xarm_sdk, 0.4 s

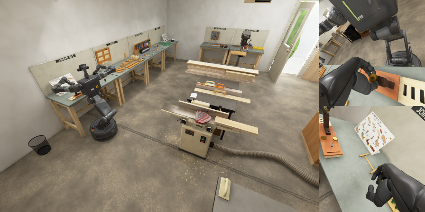R 341 -432 1066, 0 1 -100, 88 48 0, 6, tips 18 32 106, 18 62 108, 6 43 74, -10 40 66, -22 39 59. L 370 55 1021, 0 -1 -100, 81 59 -1, 21, tips 17 -28 124, 24 -63 126, 5 -64 125, -10 -41 57, -22 -41 52. Base. Camera -1991 1375 2289, 37 -72 -59, -89 -45 -1
right.set_servo_cartesian([340.6, -432.2, 1066.0, 179.9, -0.4, 118.4])
right.set_gripper_position(55)
right.move_thumb(17.6, 31.8, 106.2)
right.move_index(18.3, 62.5, 107.8)
right.move_middle(6.4, 43.3, 74.1)
right.move_ring(-9.7, 40.3, 66.0)
right.move_little(-21.6, 38.9, 59.4)
left.set_servo_cartesian([369.5, 54.5, 1021.2, -179.7, 0.2, 126.4])
left.set_gripper_position(182)
left.move_thumb(16.7, -28.3, 124.3)
left.move_index(24.0, -63.4, 125.9)
left.move_middle(5.3, -64.3, 125.0)
left.move_ring(-9.7, -41.4, 57.0)
left.move_little(-21.7, -40.8, 51.5)
base.move(0.0, 0.0, 0.0)

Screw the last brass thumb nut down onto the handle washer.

right.set_servo_cartesian([340.6, -431.8, 1065.9, 179.9, -0.4, 118.5])
right.set_gripper_position(54)
right.move_thumb(17.6, 30.9, 106.3)
right.move_index(18.3, 62.4, 107.8)
right.move_middle(6.4, 43.4, 74.3)
right.move_ring(-9.8, 40.4, 65.7)
right.move_little(-21.5, 39.0, 59.5)
left.set_servo_cartesian([369.9, 54.3, 1021.5, -179.8, -0.1, 129.3])
left.set_gripper_position(241)
left.move_thumb(16.2, -24.5, 124.3)
left.move_index(23.6, -66.3, 125.9)
left.move_middle(5.3, -68.0, 124.9)
left.move_ring(-9.9, -41.3, 57.0)
left.move_little(-21.1, -40.4, 51.7)
base.move(0.0, -0.1, 0.0)
